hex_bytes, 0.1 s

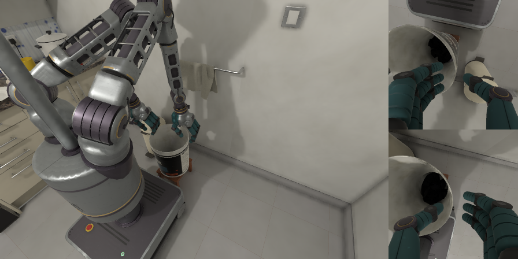R -86 907 896, 8 100 5, 95 -6 -30, 57, tips 0 -44 231, 37 41 234, 0 41 234, -37 40 234. L -373 911 983, 19 98 5, -94 17 31, 56, tips 0 44 231, 37 -41 234, 0 -41 234, -37 -41 234. Camera 1507, -2 69 72, 100 4 0

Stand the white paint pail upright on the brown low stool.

8038B679F81D7DE7FEB818008008008008008008008008008008008007F68987887C08247FFB93800800800800800800800800800800800800
